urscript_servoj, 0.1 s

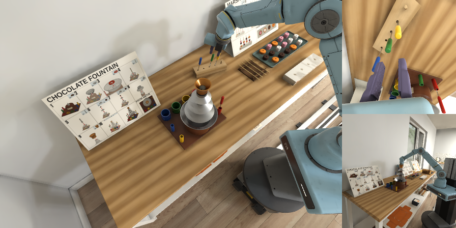R joints 50 41 -2 81 -18 57 -128, 439 -490 950, 5 -15 -99, -89 45 -11, 27. Torso joints 489. Camera 659 190 1555, 4 -50 -87, -100 4 -7
servoj([0.8705, 0.7189, -0.0367, 1.4169, -0.3145, 1.0003, -2.2304])
rq_move(160)
set_torso([0.489])

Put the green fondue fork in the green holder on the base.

servoj([0.8915, 0.7544, -0.0338, 1.3628, -0.3182, 1.0118, -2.2526])
